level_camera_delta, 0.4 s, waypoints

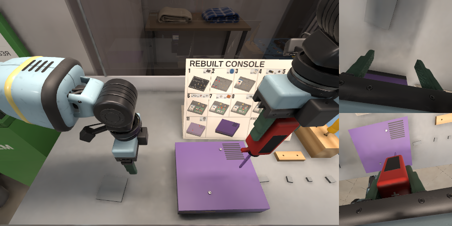R 195 247 173, -1 100 0, 100 1 6, 42. L -100 410 211, 0 100 0, -1 0 100, 85. Base. Head 0 48. Camera 521, 0 74 68, 100 0 0

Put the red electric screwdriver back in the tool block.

R638500584501502500488 L500500500
